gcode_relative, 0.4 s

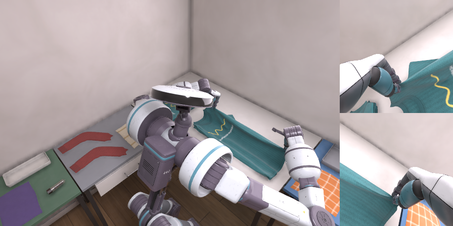R 726 -290 128, -5 0 -100, 100 0 -5, 0, tips 22 48 154, 30 64 155, 6 61 155. L 727 300 129, -5 0 -100, -100 0 5, 0, tips 21 -43 154, 30 -62 155, 6 -63 155. Base. Camera -397 -530 1292, 48 58 -66, 74 -67 -5

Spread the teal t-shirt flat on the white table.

T1 G91 G1 X-24.5 Y-0.2 Z25.9 A-0.1 B3.0 C0.0 S0.5
T2 G91 G1 X-25.1 Y0.4 Z26.7 A0.0 B3.2 C0.0 S0.0
